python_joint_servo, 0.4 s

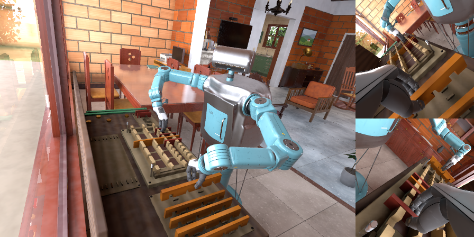R joints 107 54 -109 115 110 -44 -43, 439 -139 33, 1 1 -100, -2 100 1, 5, tips 14 36 124, 23 56 125, 7 56 125. L joints 77 63 -59 79 113 -86 -77, 513 359 61, 0 0 -100, 0 100 0, 12, tips 15 -33 124, 23 -59 125, 6 -59 125. Torso joints 202. Base. Camera 907 827 586, -47 -79 -40, -88 46 13
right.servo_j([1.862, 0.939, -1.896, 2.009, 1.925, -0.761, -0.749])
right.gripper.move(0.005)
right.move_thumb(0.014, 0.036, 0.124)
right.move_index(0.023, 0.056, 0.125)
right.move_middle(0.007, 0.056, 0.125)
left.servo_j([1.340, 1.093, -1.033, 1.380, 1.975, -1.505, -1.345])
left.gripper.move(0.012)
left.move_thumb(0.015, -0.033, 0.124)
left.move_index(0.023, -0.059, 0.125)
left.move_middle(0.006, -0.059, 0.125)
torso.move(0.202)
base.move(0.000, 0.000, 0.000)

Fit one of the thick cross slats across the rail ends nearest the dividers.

right.servo_j([1.871, 0.941, -1.891, 2.013, 1.932, -0.771, -0.745])
right.gripper.move(0.008)
right.move_thumb(0.014, 0.034, 0.125)
right.move_index(0.023, 0.057, 0.125)
right.move_middle(0.007, 0.057, 0.125)
left.servo_j([1.419, 1.051, -1.050, 1.539, 1.963, -1.471, -1.127])
left.gripper.move(0.000)
left.move_thumb(0.016, -0.044, 0.120)
left.move_index(0.023, -0.054, 0.124)
left.move_middle(0.005, -0.054, 0.123)
torso.move(0.203)
